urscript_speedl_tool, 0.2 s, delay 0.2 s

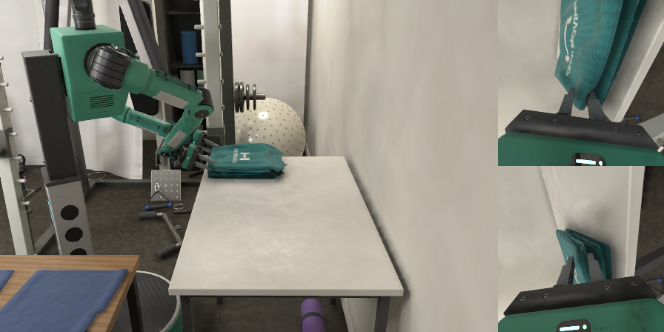R -193 792 1890, 91 41 -1, -41 91 1, 26. L -189 794 2101, 91 41 -1, -41 91 -1, 26. Base. Camera 1657, -1 39 92, 100 2 0

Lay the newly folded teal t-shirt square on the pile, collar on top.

speedl(in_tool([0.001, 0.000, -0.004, 0.00, 0.00, 0.00]), a=5) # right
rq_move(194) # right
speedl(in_tool([0.001, 0.001, -0.002, 0.00, 0.00, 0.00]), a=5) # left
rq_move(194) # left
set_base([0.000, 0.000, 0.00])
